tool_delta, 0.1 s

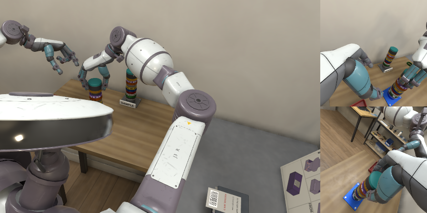R -217 606 889, 0 100 -1, -100 -1 -2, 49, tips 21 23 153, 31 92 155, 5 92 154. L -360 576 982, 61 70 -36, -51 1 -86, 50, tips 21 -10 154, 21 -106 155, 8 -54 93. Camera 792, 7 61 79, 99 -12 0

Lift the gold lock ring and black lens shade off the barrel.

R502492478501500506485t502526495i499483497m501491498 L501501499500500500501t500500500i500500500m500500499
